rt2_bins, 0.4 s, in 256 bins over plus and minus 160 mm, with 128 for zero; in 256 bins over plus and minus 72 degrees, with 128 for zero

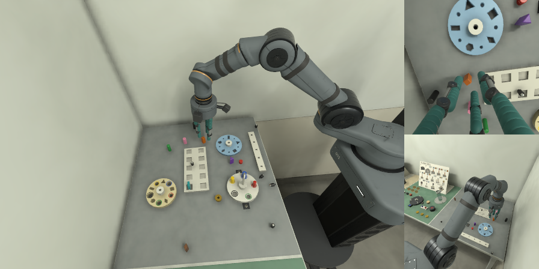R 612 -235 72, 4 -2 -100, -57 82 -4, 36. Base. Camera 597 338 711, 3 -67 -74, -100 5 -9

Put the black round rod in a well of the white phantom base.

0 156 64 125 127 126 128 183 128 128 128
